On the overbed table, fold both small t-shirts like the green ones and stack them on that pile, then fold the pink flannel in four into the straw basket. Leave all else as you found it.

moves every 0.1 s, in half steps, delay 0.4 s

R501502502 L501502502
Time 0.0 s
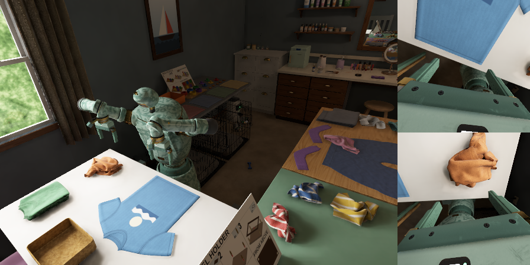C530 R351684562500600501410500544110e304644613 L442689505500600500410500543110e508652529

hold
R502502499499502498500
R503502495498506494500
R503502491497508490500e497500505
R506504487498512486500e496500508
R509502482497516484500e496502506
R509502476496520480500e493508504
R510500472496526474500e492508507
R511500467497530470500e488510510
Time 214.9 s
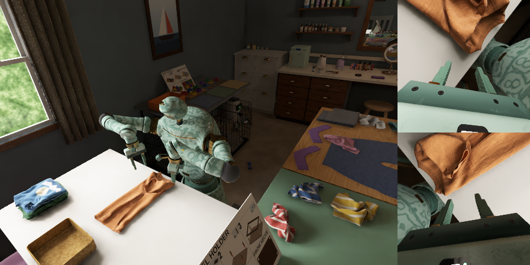C530 R408711525515598488419506442056e347661581 L456712500488598515527489596061e524672456

R542548512502474506500 L483550524490526501500
R532574507502480508503 L488576521493520498500
R515570501501488504500 L493568511497512497500
R504552501 L499546504
R501542502 L501534502e499530498
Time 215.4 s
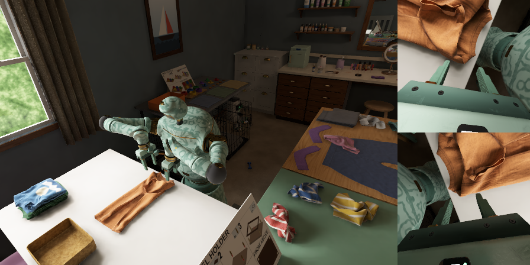C530 R422720530511599492440501420057e352661569 L450721509489599508555500584064e510674456

R501538502500502500493 L500532500499498503493
R499524498 L499522496
R496510495500500500493 L498508494500500500493
R496508493 L496508493
R495506491500500500493 L496506493501500497493
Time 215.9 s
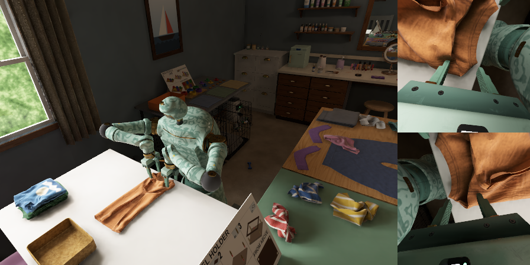C530 R423732529510599493443500418052e352670563 L449732509490599507557500582057e506685455

R495506491 L495506491
R494506494502500499493 L496506493502500499493
R494506494 L495506491
R496506493500500500493 L496506493502500499493
R496506493 L493508492
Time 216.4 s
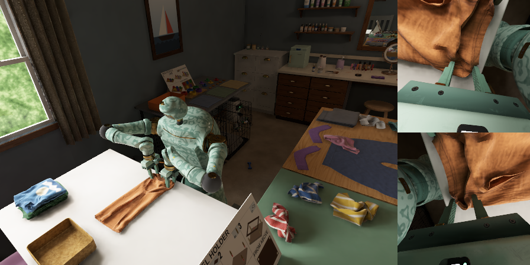C530 R422732528510599493443499418037e352671563 L448732508490599506557501582042e506685455

R496506493500500500493 L494506494500500500493
R493506492 L493506492
R494506494502500499493 L496508493499500498493
R494506494 L495508491
R494506494500500500496 L496506493502500499494
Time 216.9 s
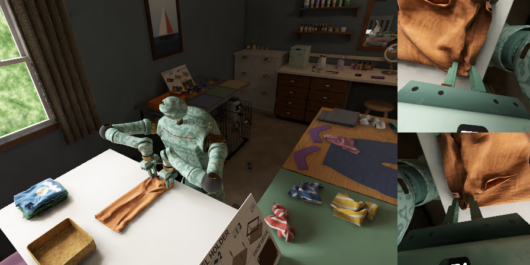C530 R421732526510599493443499418017e352671564 L447732506489599507557500582021e507686455

L496506495
R497504497500500500497 L497504497500500500497
R496488495 L496488495500500500500
R493468492499500498500 L494468494501500502497
R493456490 L494456494
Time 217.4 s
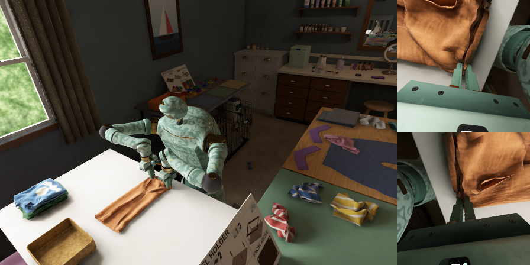C530 R419732525510599493443500418006e352672564 L446732504490599507558500582009e507686455

R494456494499500498500 L494456496503498501500
R496474495 L497474497
R497492499 L499492498500500500500
hold
hold
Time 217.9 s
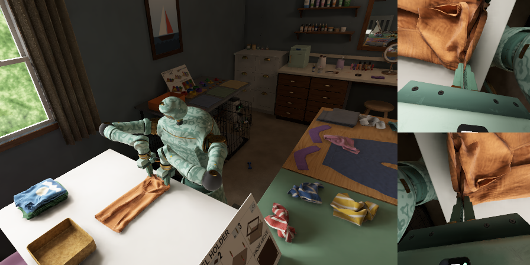C530 R418724523511599492443500418005e352667566 L444724503489599508557500582004e507680455

hold
R499498498 L500498500
R490474488 L493474490
R483448478497500499500 L483448478501500502500
R479436473 L479436473
R476436472499500498500 L479436473501500502500e497466505
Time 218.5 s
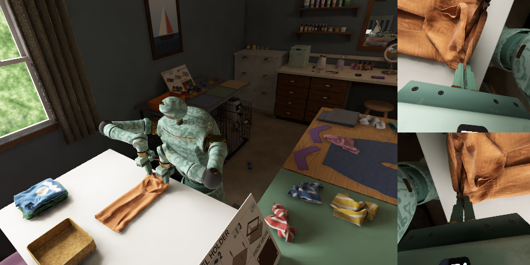C530 R417722522512599492443500418005e352666567 L444722502489599508557500582004e507679456

R473444462 L474444464
R466454454 L467454456
R463460451 L463458451500500500500
R463462451 L463462451
R461472445 L461472445499500503500
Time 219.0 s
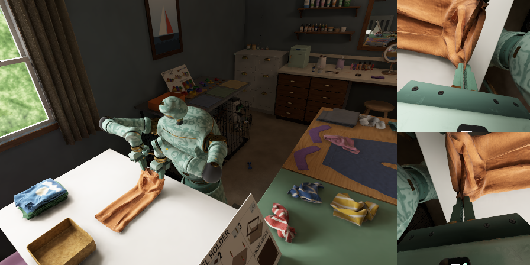C530 R410705513513599492443501418005e353659569 L437705493488599509557500582004e507670457

R458482440496502501500 L458482440
R455490437 L455488437497498503500
R453492437497500503500 L453492439
R453506437497500503500 L455506439497500503500
R455520437 L455520437497500503500
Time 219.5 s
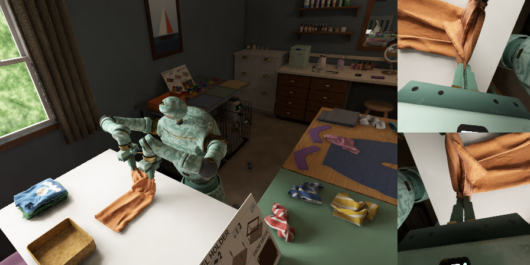C530 R401697500513599491443500418005e356657565 L428697480487599509557500582004e501667459

R454528435497502503500 L452528436
R455532437 L453530437494500502500
R456540443495500504500 L458538442
R462548447 L463548449497498503500
R463552451 L463554451497498503500
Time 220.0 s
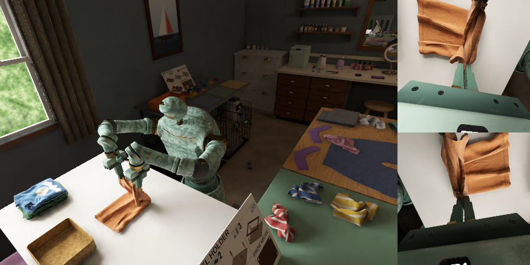C530 R388699483512599490442499418005e360661556 L415699463486599508557501582004e491670461

R466554452497502503500 L464554453
R470558459 L468558460495500504500
R474562466496500501500 L474562466
R478564469496500501500 L478564469
R479562473497502503500 L479560473496498501500
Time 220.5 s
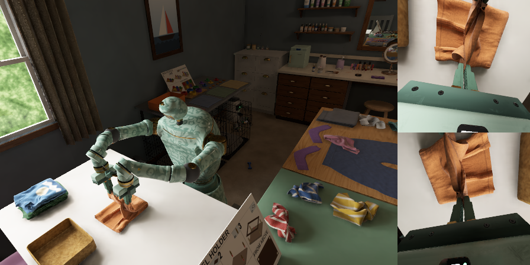C530 R376713468510599488442496419005e366671546 L404712448485599506557504582004e480678465

R488540483 L486540483
R496516495 L496516495
hold
R501502502498500501500
hold
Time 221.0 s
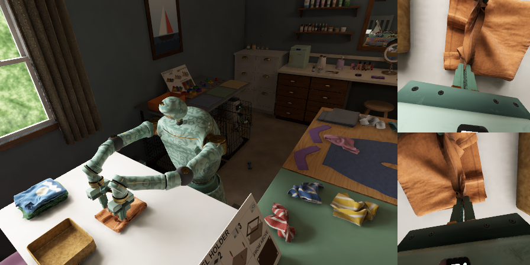C530 R371725462509599486442494419005e370680541 L399725442484599504556506582004e473685468

hold
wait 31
R500504500500500500510 L499504498500500500510
R499504496500500500519 L497506497499500503520
R496504493497500503500 L494504494495500504500
R494504489492500507510 L494502489491498505510
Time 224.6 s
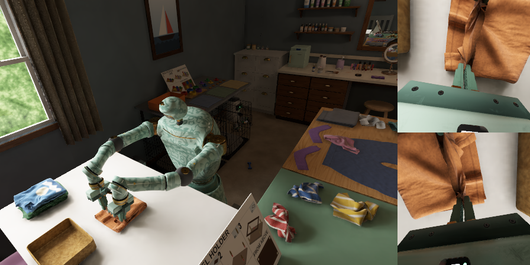C530 R371726462509599485442493419005e370680541 L399726442484599503556506582004e474685468

R492504488490502507500 L492502488492498507500
R491502486489502506500 L489504487490498507500
R484502478488502508500 L485502480488498508500
R478502471485502511500 L480502471487498511500
R477502467485504511500 L477500467485498511500
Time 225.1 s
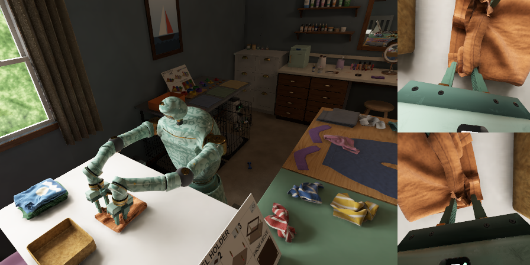C530 R369727459505598480442487420034e370680541 L397726439480598498555513583035e474686468

R479498469484506509503 L479498469485496511503
R486478483486512502500 L491478480493488511500
R492458502490518495503 L506458492501480510506
R495446512491522492500e480466521 L513446500504478511500
R495448512493524490500e483466520 L513450502506476511500
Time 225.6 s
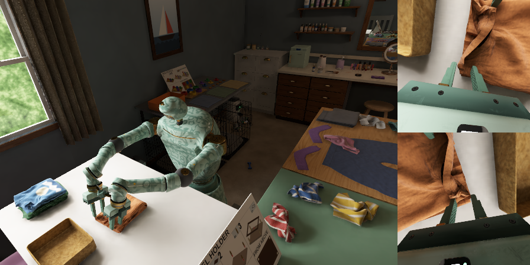C530 R364727452497595469441473424037e370681541 L393726432472595486552527581035e473687468

R496468514494526489500 L514470504509472510500
R497488518496530487504 L516488505511470509504
R502498520496532487500 L519498507511468507500
R502498520496532487500 L520498508511468507500
R500498521498532486500 L520498508513468508500
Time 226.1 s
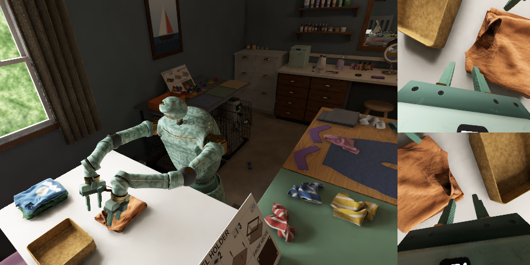C530 R362715454496593463425473440040e366675545 L395715431466593483530528591041e479683465

R500498521498534486504 L518500509513468508504
R502500520496532487500 L518500509511468509500
R500498521496532487500 L520498508511468507500
R500498519496532487500 L520498508511468507500
R502498518496532487504 L518498509511468509504
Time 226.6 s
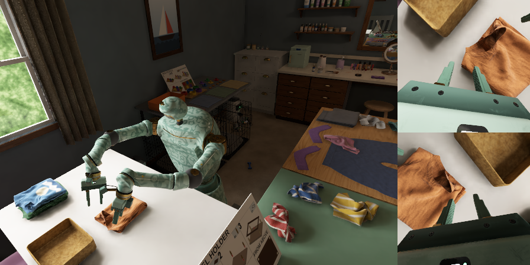C530 R362714459496592461408482466048e360674551 L399714433464592483500518598049e486684461

R502498520498532486500 L518498509513468508500
R502498520498532486500e491482518 L516498510513468506500
R502504512498532488500 L511504507511468507500
R506510504498530488503 L504510507511470507500
R507516502498530488500 L501516504512470505500
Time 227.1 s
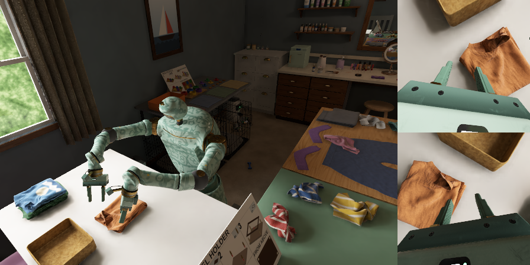C530 R363713463495591458400493496052e356673557 L404713435463591481469507595053e493683459

R505516503498530488500 L499516504512470505503
R505514503499530490500 L498514507510470505500
R505514503499530490500 L500514506510470505500
R507514502498528488500 L500514506510472505500
R507514502498528488503 L500514506510472505500
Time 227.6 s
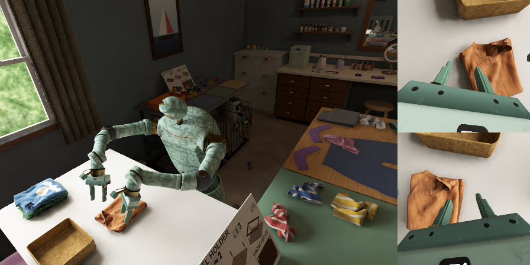C530 R364716465494591459403504525055e355671559 L405716436464591480443496582056e494683458

R505514503498530488500 L500514506510470505500
R507512502499528490500 L500512506510472505503
R505508503500516494500 L502508506508484504500
L501504504503494501500
hold
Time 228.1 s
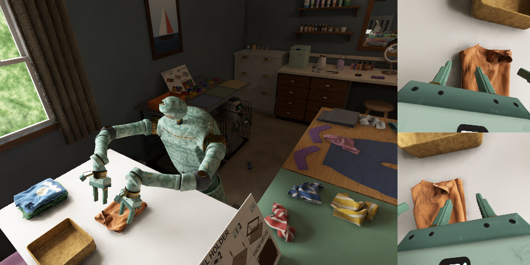C530 R365719465492591459415515550058e356671558 L405719438465591478424486563056e494684458

R500500500500500500500
hold
hold
hold
R512524490500496500500 L498524501500496500497
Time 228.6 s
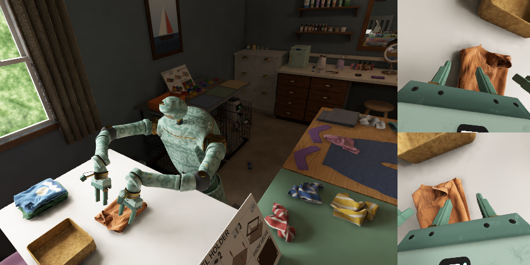C530 R365720465492591460419517556058e356671558 L405720438465591479419483556059e494684458

R520546477500494500500 L494544502500494500500
R515546481500494500500 L494546500500494500500
R505530490 L496530499
R499522498 L498522501
R499522498500500500495 L497522499500500500495
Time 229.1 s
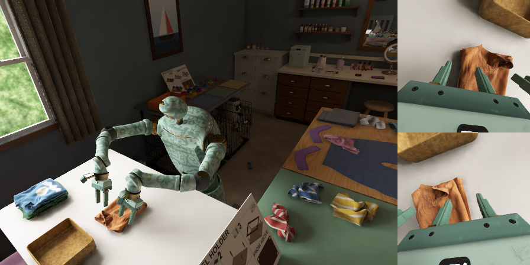C530 R367725463493591460418517554058e357674555 L404725438466591478418483554056e494686458

R503516495499500496500 L496516499503500503500
R505504496496500495500 L495506504504500505495
R508502498494500494500 L496502506502500506500
R507502496496500493500 L493502504502500506495
R507502496496500493495 L493500504504500507500
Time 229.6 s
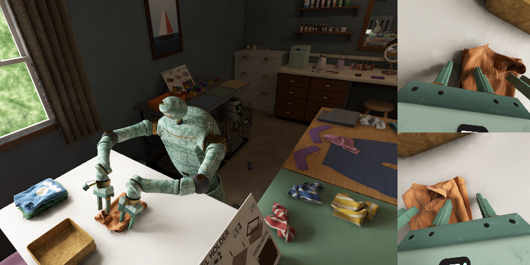C530 R368731461494591460417518553058e358678554 L403731438466591478417482553051e493690459

R509502495496500493500 L495502504504500507495
R507502496496500493495 L496502506504500507500
R507504496496500493500 L496502506504500507495
R507504496496500493495 L494502506504502507500
R509504495496500493500e497496505 L493502504504502505495
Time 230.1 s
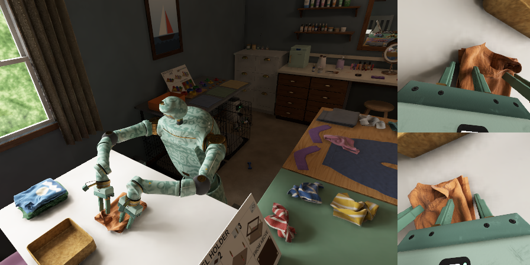C530 R369731460499590456419525553048e357679555 L401731439460590481419475552036e494691459

R509504495496500493495 L495500504504500505500
R511504494496500493500 L495502504504500507495
R509504495496500493495 L495502504504500507500
R506504494494500494500 L495502504504500505495
R505502496497498497495
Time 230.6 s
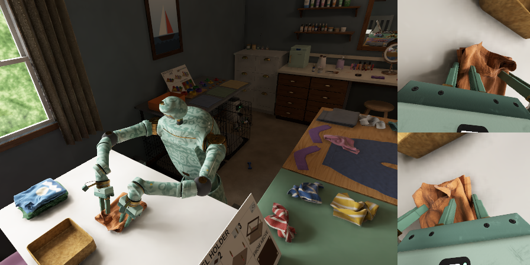C530 R371731459504588453420531552034e356679556 L400731440455588485420469552026e495693458

L499502503501500502495
R502502499499500498495
R500498500 L501500502500500500497
R501482502496502499495 L501484502501500502500
R501464502493504498500 L501466502500500506497
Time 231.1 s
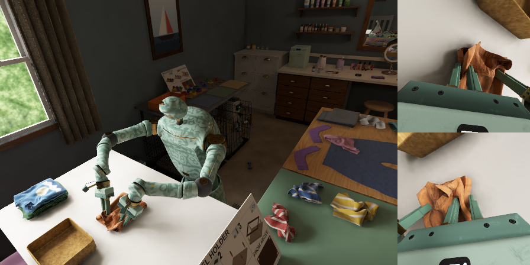C530 R372731458507587451421535551024e356681556 L399731441452587487422464551012e496694458

R501454504492504496496 L503454503501500508500
R501456504492504496500 L503456503501500508500
R503474503496502499497 L501474502
L501492502
R500500500500500500497
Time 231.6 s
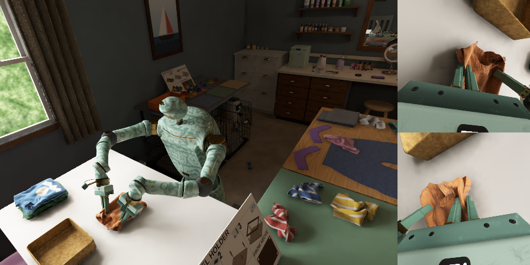C530 R372724458508585447423539551010e355678558 L399724441449585487423461551006e497692458

hold
hold
hold
hold
R501500502500500500505
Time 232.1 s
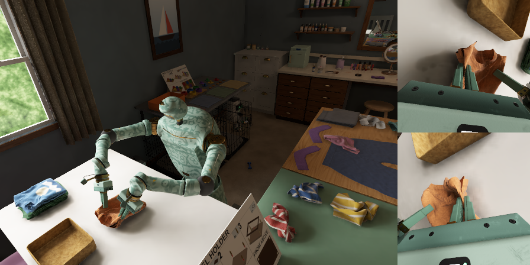C530 R373721458508584446424540551006e354677559 L399721441447584487424460551006e498691457

L501500502
R503484501498502501500 L501484502499500503500
R503460503496502501500 L501460502497500503500
R504442507495504504500 L503442503495500504500
R504438507495504504500 L504438505495500504500
R504440505495504504500 L503438503495500504497
R504440505496504501500 L503440501495498504500
R504438505494504502500 L501438502495498504505
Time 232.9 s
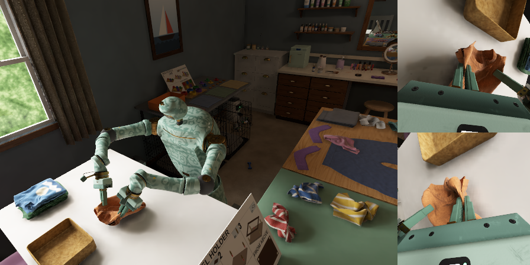C530 R373713459506583444424541552006e354673560 L399713441445582485425459551006e498687457

R501436504495504504500 L501434504495498504500
R501434502495504504500 L501434502495498504500
R502434499493502504500e512458505 L500436500493496504500
R502436499493502504500e512462505 L500436500493496504500
R501436502493504504500e513462502 L501436502493496504500
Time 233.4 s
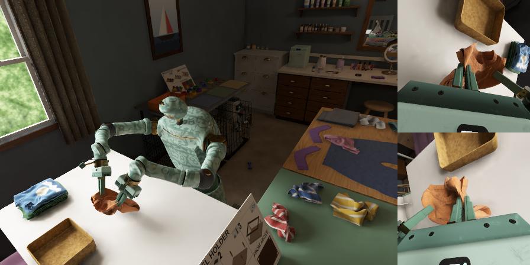C530 R373697460502580440425541552006e355665562 L399696442443580481425459552006e498679457

R501450502e512474498 L501450502
R501478502
hold
L500504500
hold
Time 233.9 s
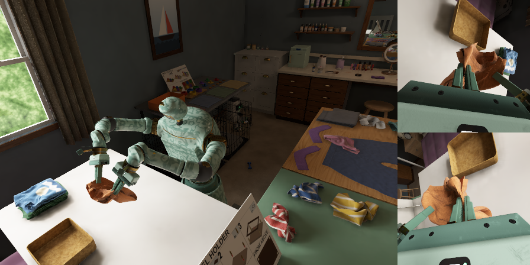C530 R373680460497577436425541552006e358656562 L399680442441577475425459552006e496670459

hold
hold
hold
hold
hold
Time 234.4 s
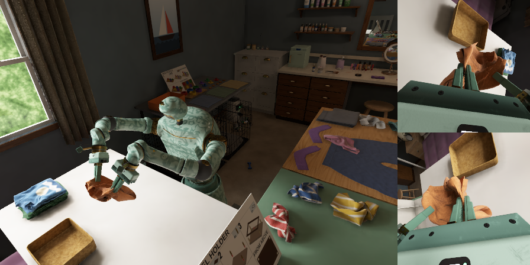C530 R373679460497577436425541552006e358656562 L399679442441577475425459552006e496670459

hold
B500495500
B501487500
B502476500
B503465500
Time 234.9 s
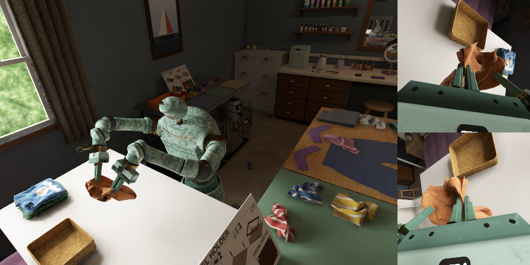C530 R373680460497577436425541552006e358656562 L399680442441577475425459552006e496670459

B504456500
L499500503 B505449500
B505442501
B506436501
B506433500
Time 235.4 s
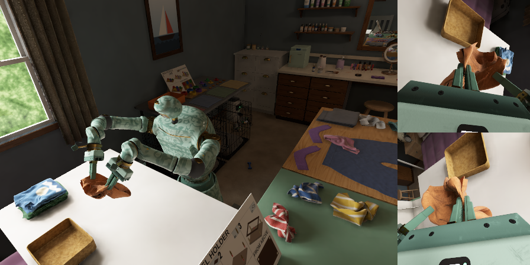C530 R361680467497577436425541552006e345656570 L387680449441577475425459552006e484670466

B506432500
B506432500
B506434500
B505437500
B505442500
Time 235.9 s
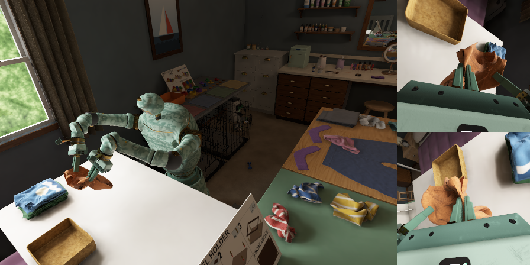C530 R332680483497577436425541552006e316656586 L357680465441577475425459552006e455670483

B505449500
B504457500
B503466500
B502476500
B501486500
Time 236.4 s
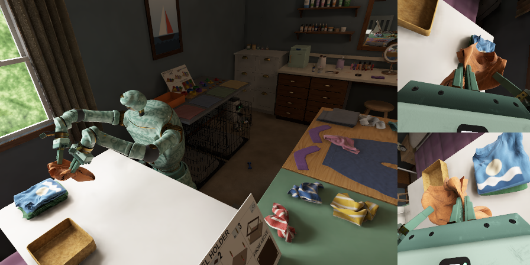C530 R303679500498577436425541552006e288656602 L329679482441577475425459552006e427670499

hold
hold
hold
hold
hold
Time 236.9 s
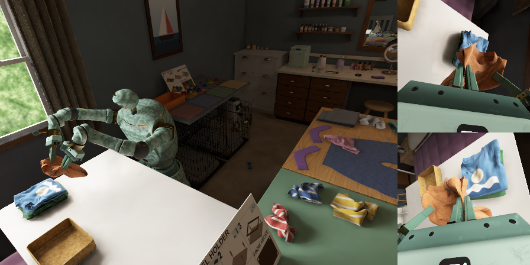C530 R294680505498577436425541552006e278656608 L319680487441577475425459552006e417670505

hold
hold
hold
hold
R478498503498500501500 L478498503499500503500
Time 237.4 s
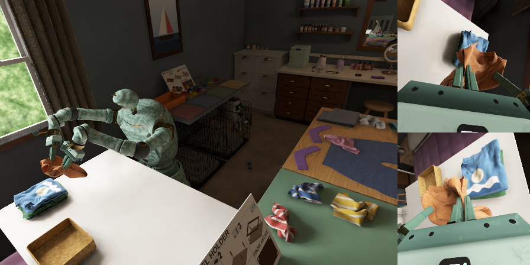C530 R294680505497577436425541552006e278656608 L320680487441577475425459552006e417670505

R453496503496502501500 L453496505497498503500
R439498505494502500500 L440498504497498503500
R442498504494502500500 L442498504496498506500
R450502495494504502500 L449500498
R456506489497504503500 L455506489497498505500
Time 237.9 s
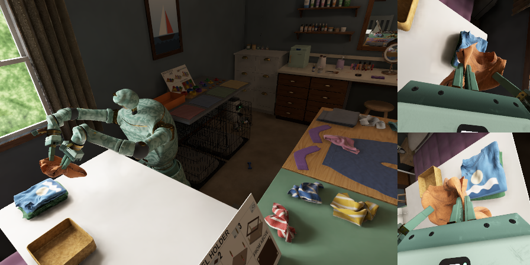C530 R289679505497576435425541552006e277657609 L315679487440576474425459552006e413669507

R458510486497504503500 L455510485495500504500
R460512488494504502500 L457512484495500504500
R469520487494506502500 L468518485495500504500
R479530486497506503500 L480528483495500504500
R486536481497504503500 L485536480
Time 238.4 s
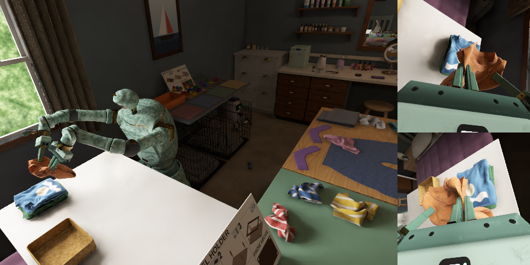C530 R276680504494573432426542552006e275661610 L301680485439574472426458552006e400669512

R486534481495504504500 L483536478497500505500
R480532477495504504500 L478532476496498506500
R476530470493504504500 L475530468494498506500
R474530464493504504500 L474530464491496505500
R474532464493506504500 L474530464491496505500
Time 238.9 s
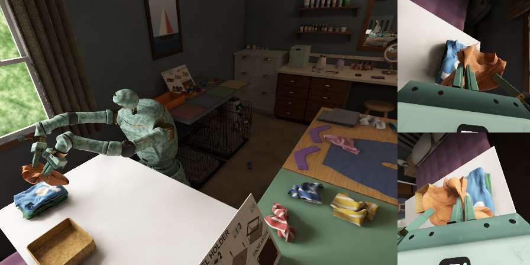C530 R269687499489571430427542554006e275666608 L294687480437571469427458554006e395674515

R478536469493504504500 L478534469494496506500
R481542474493504504500e508518487 L481540473494496506500
R484544476493504504500 L481544474493496504500
R484544478493504504500 L482544476495496504500
R486540483 L487540485497498503500
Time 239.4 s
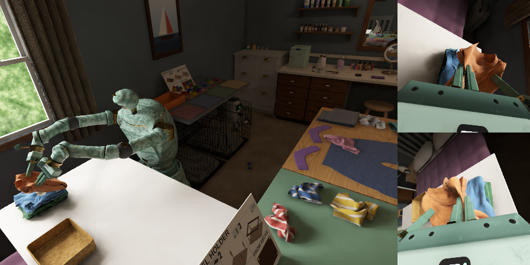C530 R262696490484566427427542554006e277672601 L288696472435566464427458554006e388678519

R493536490 L493534492
R496532493499500503500 L496530493499500503500
R494532496 L494532494499500503500
R494532496498502501500 L494534494498498501500
R496530495 L496530495498498501500
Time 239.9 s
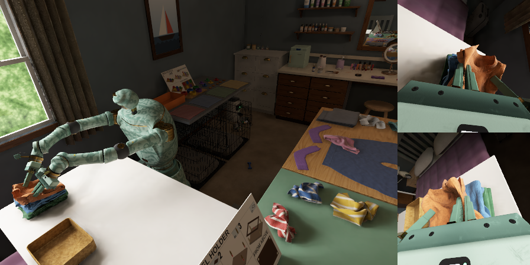C530 R258707485481563425428543554006e279678598 L283707466434563460427458554006e382682524

R499518496 L499518496
hold
hold
hold
hold
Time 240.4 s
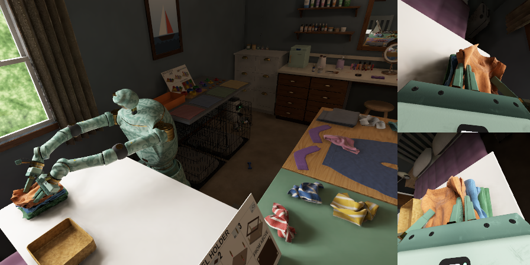C530 R257714483479562424428542554006e280683596 L282714465433562459427458554006e379684528

hold
R500502500
R502502499
hold
hold
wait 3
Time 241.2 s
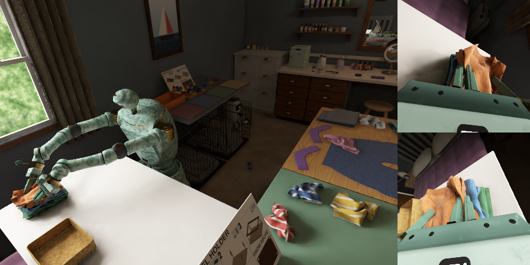C530 R257714483479562424427542554006e280683596 L282714465433562459427458554006e379684528

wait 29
R500502500500500500510 L501502502500500500510
R499500503500500500503 L502500499500500500503
L504500499500500500510
R499496503500500500504 L504496499
R497496503500500500515 L504498499498500501508
R494496506 L506496498
R492494509500500500508 L511496496500500500508
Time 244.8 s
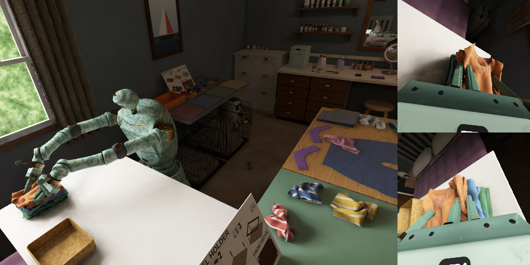C530 R257714483479562424428542554009e280683596 L282714464433562459427458554016e379684528

R492494509 L515494495
R490494509 L515494495
R483496514 L520496489
R478498517 L524498488
R477500520 L525498486
